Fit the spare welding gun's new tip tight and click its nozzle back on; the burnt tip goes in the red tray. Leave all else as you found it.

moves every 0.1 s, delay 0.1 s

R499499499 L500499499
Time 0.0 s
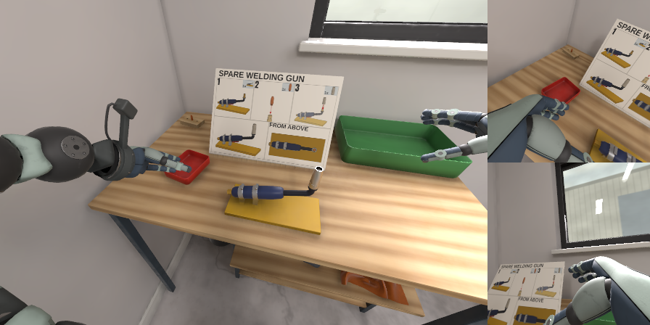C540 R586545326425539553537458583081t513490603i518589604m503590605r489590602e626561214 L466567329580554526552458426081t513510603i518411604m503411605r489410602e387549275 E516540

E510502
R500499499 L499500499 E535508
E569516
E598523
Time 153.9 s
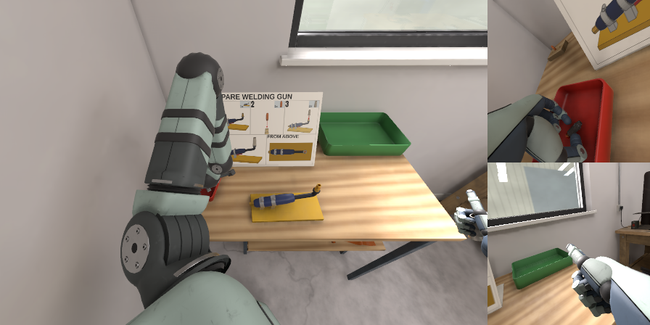C549 R617603304454551573582493557000t555580567i519534550m505531548r490529545e609556189 L461655357500600500563500423012t514479591i515445592m505463556r491465549e478541342 E552549

L499469499m500500505
L499466499t500499500r500500503
L500477499m500500502
hold
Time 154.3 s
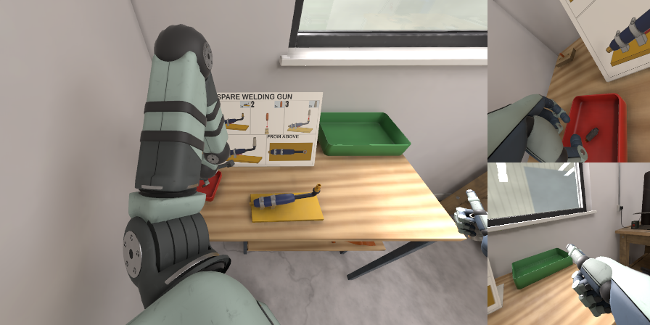C549 R617602304454551573582493557000t555580567i519534550m505531548r490529545e609556189 L461643357501600500563500423013t514478591i514443592m505463562r492466555e475529335 E552549

hold
hold
hold
hold
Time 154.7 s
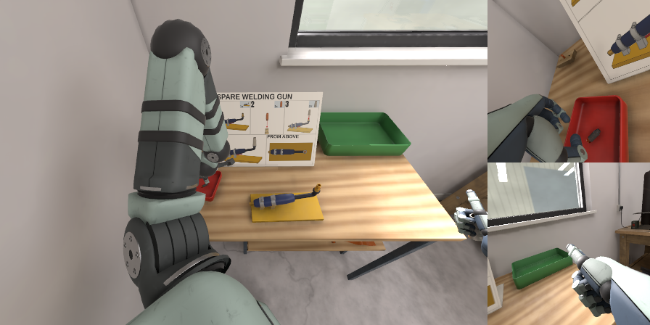C549 R617603304454551573582493557000t555580567i519534550m505531548r490529545e609556189 L461642357500600500563500423012t514478591i514443592m505464562r492466555e475527334 E552549

Lt500501501i500499502m500500501
L499499499t501505507i500493508m499499510
Lt500517513i501481513m499488529
Lt500525512i504474510m499469539
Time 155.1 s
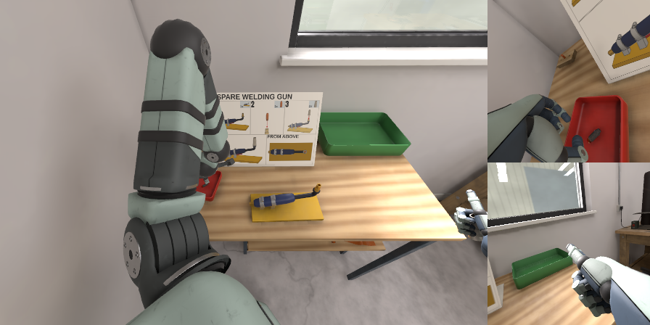C549 R617602304454551573582493557000t555580567i519534550m505531548r490529545e609556189 L461642357500600500563500423018t515481595i514438598m505464569r492466555e475527334 E552549

Lt498525505i505480504m501451530
Lm501460514
Lt499508498i503495499m501475502
hold
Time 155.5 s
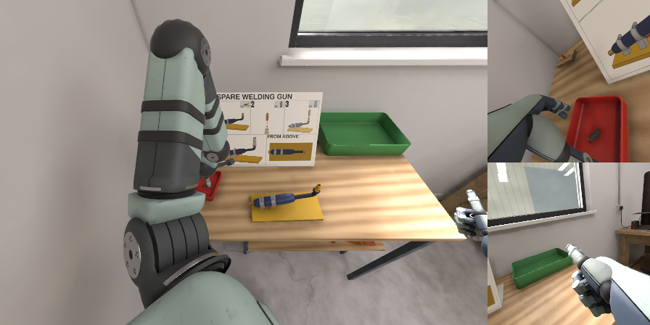C549 R617603304454551573582493557000t555580567i519534550m505531548r490529545e609556189 L461642357500600500563500423080t513508604i519413605m505416606r492466555e475527334 E552549

hold
Lt500501500
hold
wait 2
L491494508505502501500t500491501i500503501m500503500
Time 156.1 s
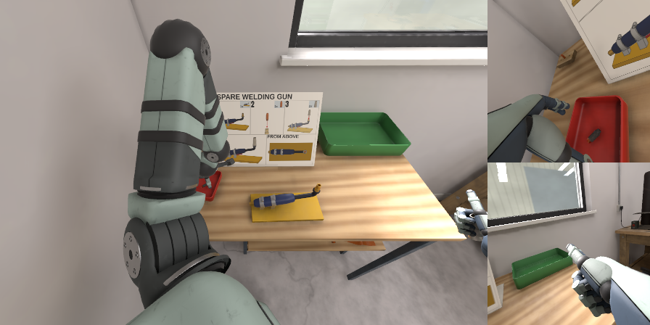C549 R617603304454551573582493557000t555580567i519534550m505531548r490529545e609556189 L461642357500600500563500423081t513511603i520411604m505410605r492466555e475527334 E552549

L481489519510503501500t500488501i500507501m500507500
L472484529514504501500t500487501i500510501m500510500e473497498
L466481535517505502500t500488500i500510500m500511500e468498497
L462480539519506503500t500489500i500510500m500511500e483499497
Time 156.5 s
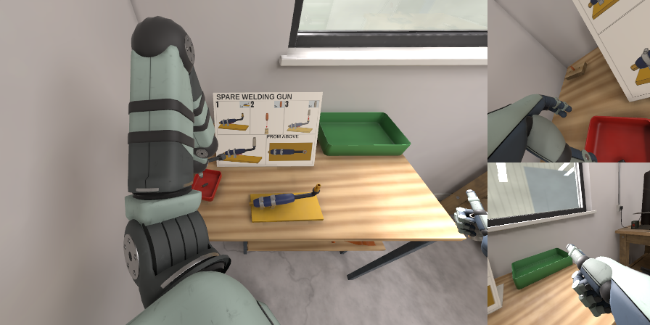C549 R617603304454551573582493557000t555580567i519534550m505531548r490529545e609556189 L453637367499599515559513421066t513498604i520420606m505419605r492466555e468526333 E552549

L461479541521507503500t500494500i500510500m500511500e496502501
L462477542522508503500t500497500i500506500e500508507
L464476542521508503500t500492500i500501500m500501500e495514511
L474475544521512506500t500499500i500501500m500501500
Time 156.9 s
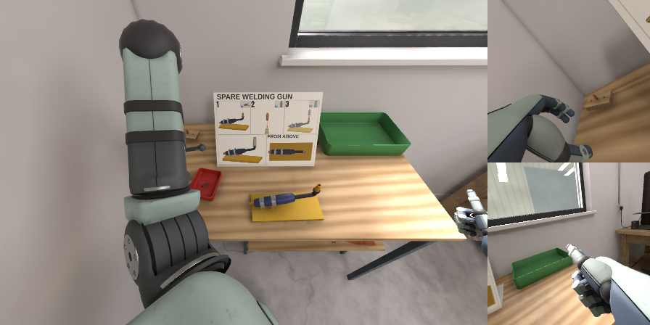C549 R617603305454551573582493557000t555580567i519534550m505531548r490529545e609556189 L435627388498588547549542424046t513488604i520430606m505430605r492466555e463529335 E552549

L488475545520516510500t500499500i500504500m500504500
L506480546511517513500t500499500i500502500m500503500
L518488546499516513500t500493499i500503499m500504499r500500499
L510499544484508507500t499500500i500502500m500501500r500500501
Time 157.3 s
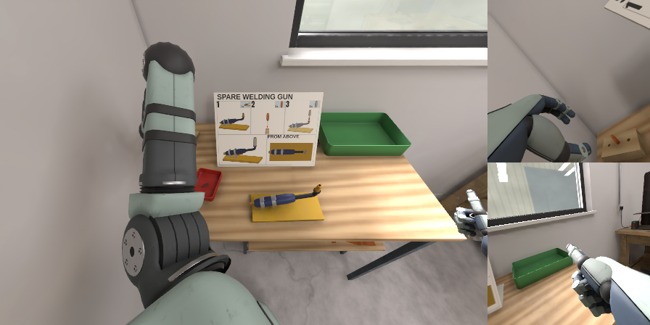C549 R617602304454552573582493557000t555580567i519534550m505531548r490529545e610556189 L434620407498579561526560424041t513486604i520432606m505433605r492466555e466536340 E552549

L493508540473498500500t500502500r500500501
L483511537470492496500
L482513535471491496500
L486516531475493496500
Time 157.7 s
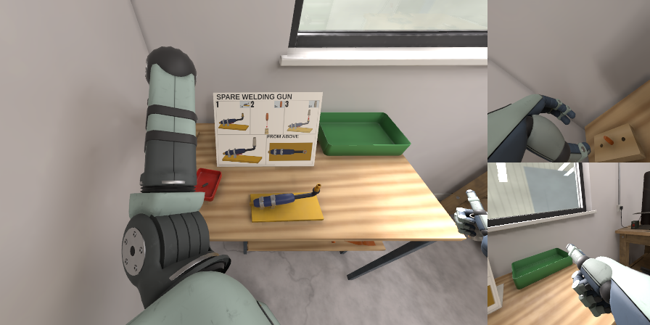C549 R617602304454551573582493557000t555580567i519534550m505531548r490529545e609556189 L431624423498596529527528408040t513487604i520434605m505434605r492466556e466538341 E552549

L489520525479494497500
L492521517484496498500
L495521508492498500500
L498517501498499500500
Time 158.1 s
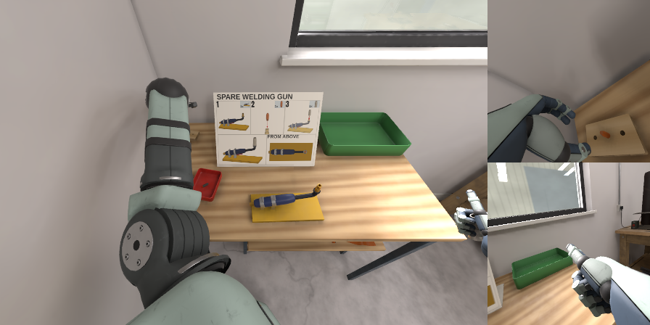C549 R617603304454552573582493557000t555580567i519534550m505531548r490529545e610556188 L427633432501600501535500406040t513487604i520434606m505434605r492466556e458555346 E552549

L500508498
hold
hold
hold
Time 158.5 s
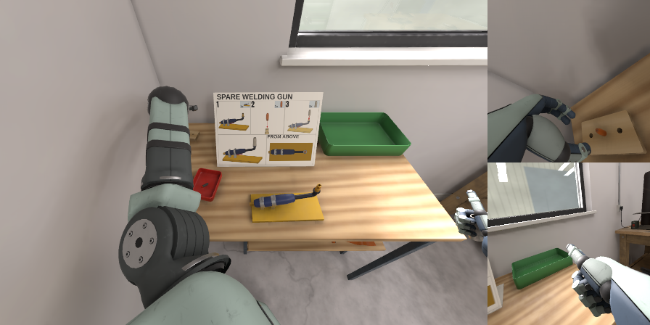C549 R617602304454551573582493557000t555580567i519534550m505531548r490529545e610556189 L427637432500600500535500406040t513487604i520434606m505434605r492466556e457560347 E552549

hold
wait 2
L500498497
hold
hold
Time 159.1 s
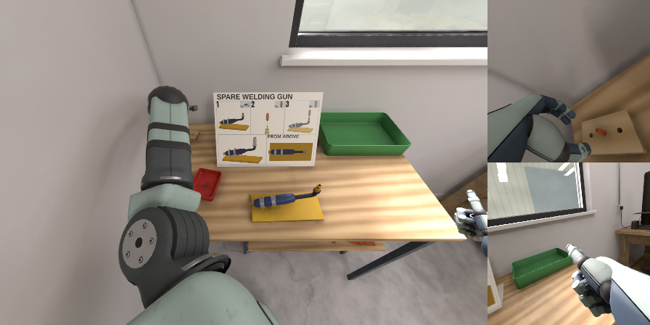C549 R617603304454551573582493557000t555580567i519534550m505531548r490529545e610556189 L427637432500600500535500406040t513487604i520434606m505434605r492466556e457559347 E552549

hold
L503504499t500497500i500504500m500503500
L505509499t500495500i500505500m500505500
L506511498i500505500m500505500
L506511498t500496500i500506500m500505500
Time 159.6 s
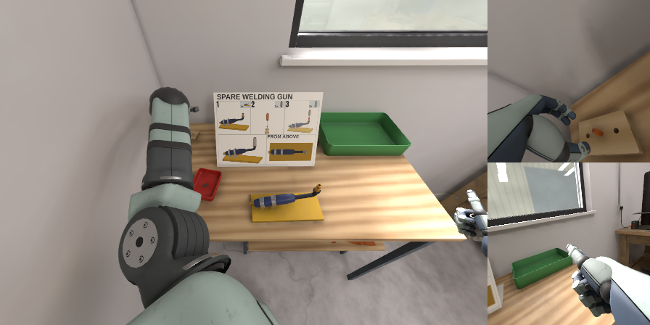C549 R617602304454551573582493557000t555580567i519534550m505531548r490529545e610556189 L428639432500600500535500406035t513485604i520437606m505436605r492466556e457561347 E552549

L505512499t500496500i500506500m500505500
L504512499i500506500m500505500
L502512499t500496500i500506500m500505500
L502511499t500496500i500506500m500505500
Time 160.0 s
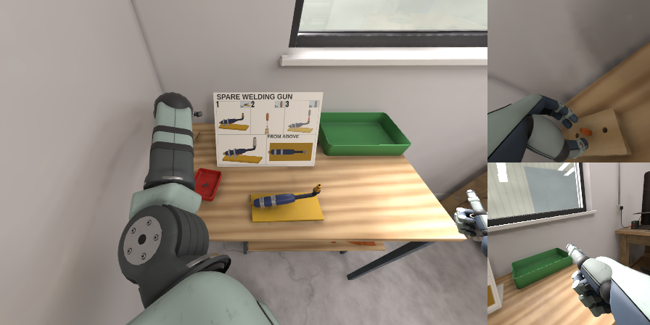C549 R617603304454551573582493557000t555580567i519534550m505531548r490529545e610556189 L430645432500600500535500406024t513480604i520444606m505443605r492466556e458564348 E552549

L501508498t500496500i500506500m500505500
L501505498t499496500i500506500m500505500
Lt499496500i500506500m500506500
Lt500496500i500507500m500506500
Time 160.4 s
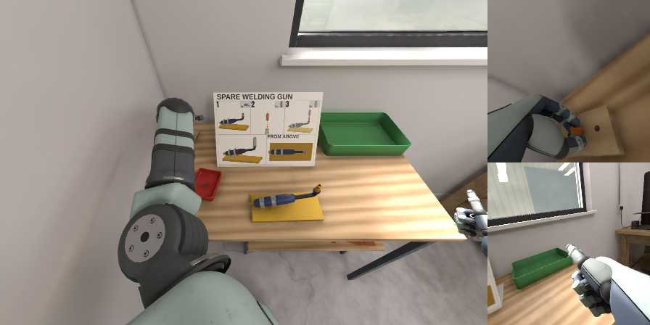C549 R617602304454551573582493557000t555580567i519534550m505531548r490529545e610556189 L431649432500600500535500406013t513476604i520452606m505449606r492466556e458568348 E552549

Lt500495500m500506499
Lt500495500m500506499
Lt500498499i499502499m500501499
Lt501494497i499504498m500503498r500500499
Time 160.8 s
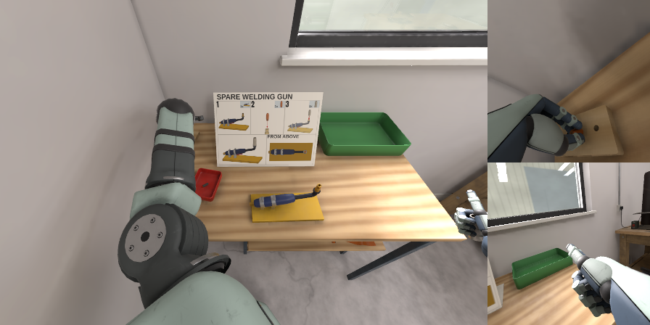C549 R617602304454551573582493557000t555580567i519534550m505531548r490529545e610556189 L431649432500600500535500406004t513472605i520457606m505454606r492466556e458568348 E552549

Lt501489496i498505498m500505497r500500497
hold
hold
Li499505498m499506497r500500498
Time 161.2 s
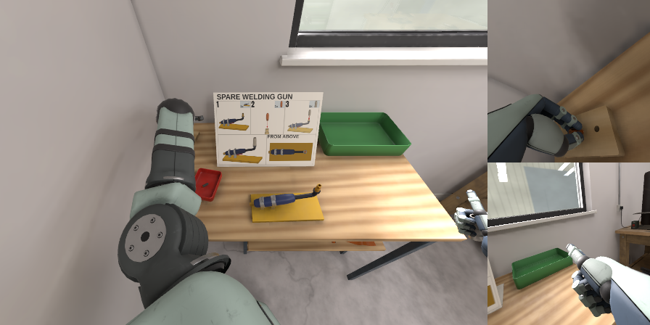C549 R617603304454551573582493557000t555580567i519534550m505531548r490529545e610556189 L431649432500600500535500406001t513470604i520458605m505454605r492466553e458568348 E552549

L500491498r500500498
L499477498r500500498
L503462495503501501500
L507451489509501502500m500507497r500500498
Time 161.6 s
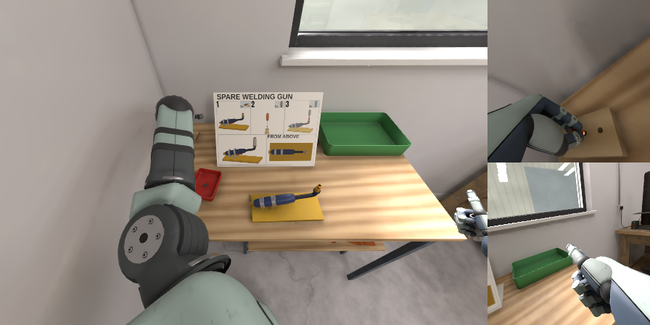C549 R617603304454551573582493557000t555580567i519534550m505531548r490529545e610556188 L430645432500600500535500406000t513470604i520459605m505454605r492466551e458564348 E552549

L510445482516502502500
L511445476521503503500
L512446472524503504500r500499498
L514446471526503504500
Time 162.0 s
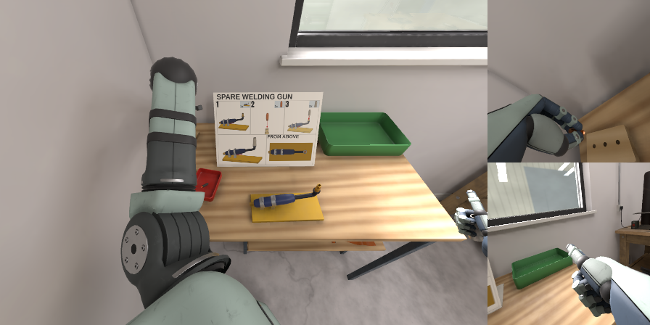C549 R617603304454551573582493557000t555580567i519534550m505531548r490529545e610556189 L434624427497598521532521407000t513470604i520459605m505454606r492466549e466540342 E552549

L518448470527503503500
L526453468525503502500
L535460466522503500500t500491497i499503499m500507496r500499499
L544471466518502498500
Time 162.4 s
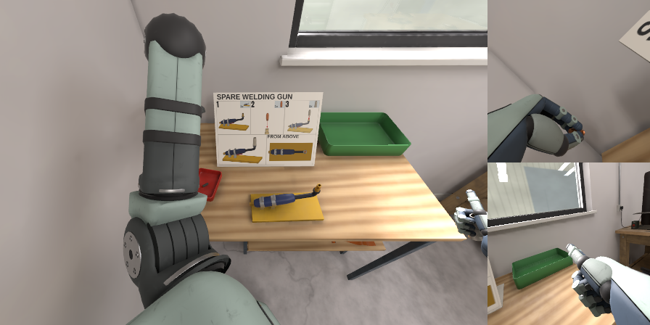C549 R617602304454551573582493557000t555580567i519534550m505531548r490529545e610556189 L442602416494583556526555421000t513470604i520459605m505454606r492465548e475523331 E552549

L549485469512501496500
L550497473507501494500e516493488
L549504476503501493500e519502497
L550510478500501492500e526510504
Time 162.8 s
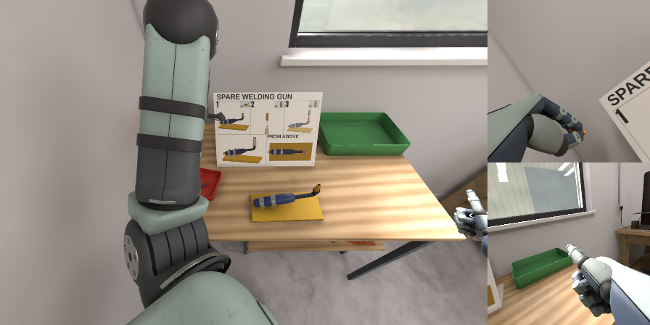C549 R617602305454551573582493557000t555580567i519534550m505531548r490529545e609556189 L462593404500570571527568432000t513470604i520459605m506454606r492464547e482516322 E552549

L553515478498500491500e537516505
L555518478497500491500
L556519478497500491500
L556519477496500490500
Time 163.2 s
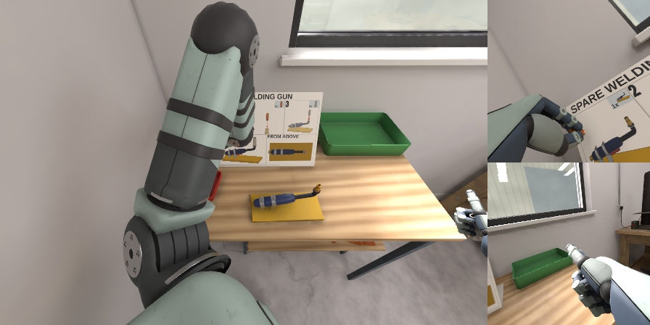C549 R617603304454551573582493557000t555580567i519534550m505531548r490529545e609556189 L485599395509571569534563431000t513470604i520459605m506454606r492464547e496521323 E552549

L555519477496500490500
L554518476495500491500
L554517475494500492500
L553513471492500494500
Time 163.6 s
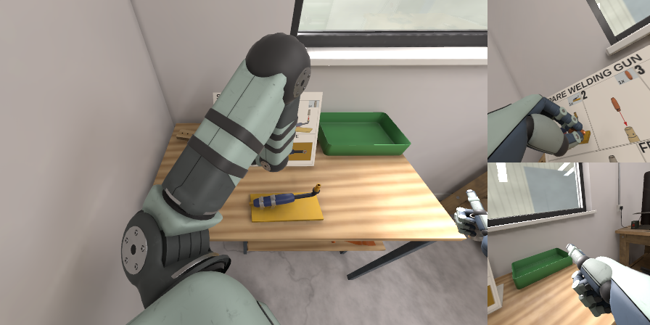C549 R617602304454551573582493557000t555580567i519534550m505531548r490529545e609556189 L512608384519574564543553427000t513470604i520459605m506454606r492464547e515528315 E552549

L553508467491501497500i499502499m499508495
L550501462488501501500
L546496458486501504500
L541490454484502507500
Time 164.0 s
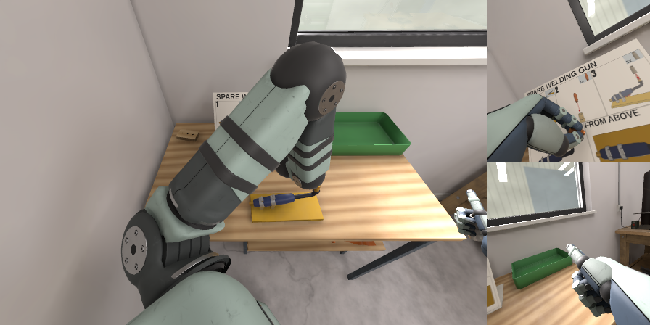C549 R617603304454551573582493557000t555580567i519534550m505531548r490529545e609556189 L534611369521582553544540420001t513470604i520459605m506454605r492464547e518524304 E552549

L537486452482502510500
L534482451481503512500
L532481450481503513500
L528488454482502512500
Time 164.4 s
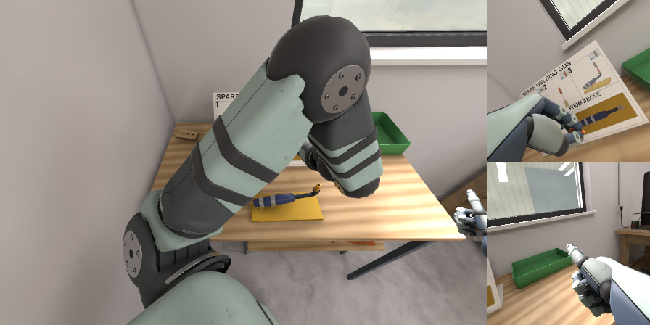C549 R617602304454551573582493557000t555580567i519534550m505531548r490529545e609556189 L548607351510594533537527411001t513470604i520459605m506454605r492464547e516518296 E552549

L524497461485502510500
L514510475490502506500
L505518490495501503500
L499515498
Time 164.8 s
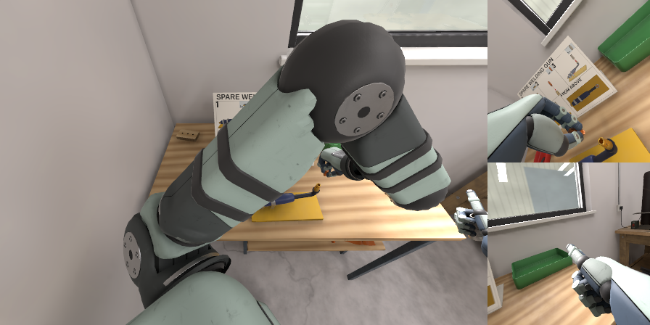C549 R617603305454551573582493557000t555580567i519534550m505531548r490529545e609556190 L558605335497599512531513406001t513470604i520459605m506454605r492464547e519518289 E552549

hold
hold
L498499500
hold
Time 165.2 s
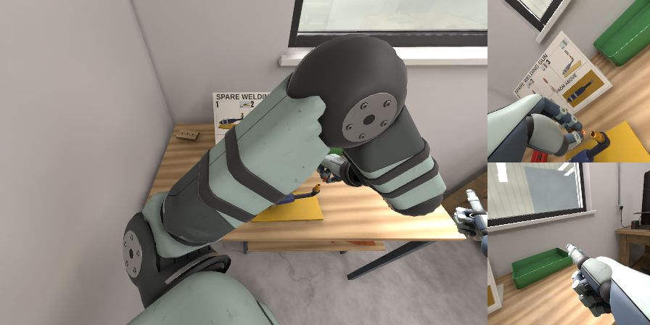C549 R617603304454551573582493557000t555580567i519534550m505531548r490529545e609556189 L559609334496599511531511406001t513470604i520459605m506454605r492464547e521520290 E552549

hold
L498500502i500501500m499509496
L497501503
hold
